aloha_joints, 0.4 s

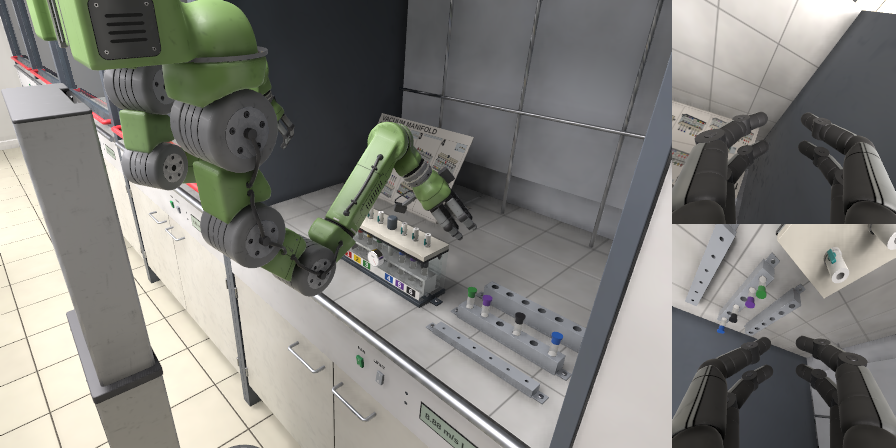R joints -10 4 29 100 107 124 81, 590 -236 226, 52 -41 -75, 62 78 1, 27, tips 18 -22 146, 18 21 147, -18 22 147, -18 -21 146. L joints 30 -4 64 77 123 145 33, 510 444 270, 37 21 -91, -50 87 0, 36, tips 19 26 147, 18 -26 147, -18 -26 147, -18 26 147. Torso joints 839. Base. Camera -160 -802 695, 52 72 -46, 81 -59 -1
[0.523, -0.077, 1.115, 1.340, 2.140, 2.526, 0.570, 0.29, 0.019, 0.026, 0.147, 0.018, -0.026, 0.147, -0.018, -0.026, 0.147, -0.018, 0.026, 0.147, -0.168, 0.066, 0.504, 1.742, 1.862, 2.171, 1.410, 0.21, 0.018, -0.022, 0.146, 0.018, 0.021, 0.147, -0.018, 0.022, 0.147, -0.018, -0.021, 0.146, 0.839, 0.000, 0.000, 0.000]

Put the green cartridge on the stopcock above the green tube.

[0.522, -0.076, 1.114, 1.340, 2.139, 2.525, 0.571, 0.29, 0.019, 0.026, 0.147, 0.018, -0.026, 0.147, -0.018, -0.026, 0.147, -0.018, 0.026, 0.147, -0.009, 0.009, 0.327, 1.773, 2.223, 1.774, 1.512, 0.22, 0.018, -0.022, 0.146, 0.018, 0.021, 0.147, -0.018, 0.022, 0.147, -0.018, -0.021, 0.146, 0.839, 0.000, 0.000, 0.000]
